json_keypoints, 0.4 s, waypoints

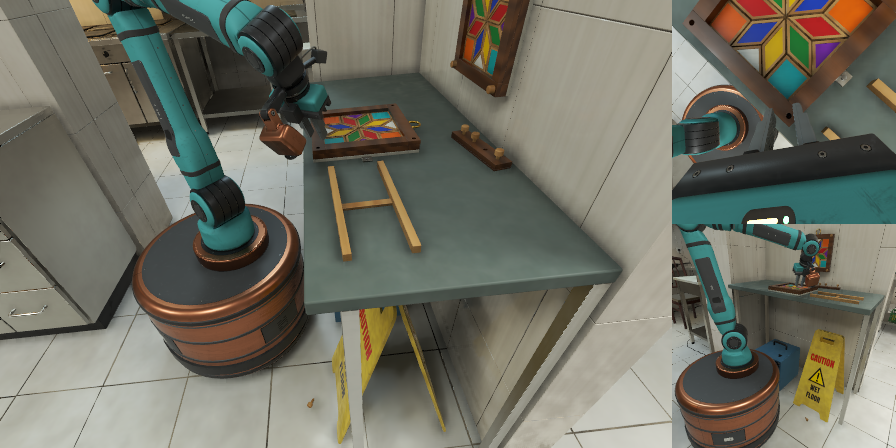R 401 -211 929, 26 37 -89, 82 -58 0, 25. Camera 396 -921 1232, 4 78 -63, 99 -10 -6
{"arm": {"points": [369.8, -255.0, 1035.8, 382.9, -197.7, 928.8, 419.9, -223.9, 928.9]}}

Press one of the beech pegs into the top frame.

{"arm": {"points": [371.1, -254.6, 1038.2, 384.2, -197.2, 931.2, 421.2, -223.4, 931.3]}}
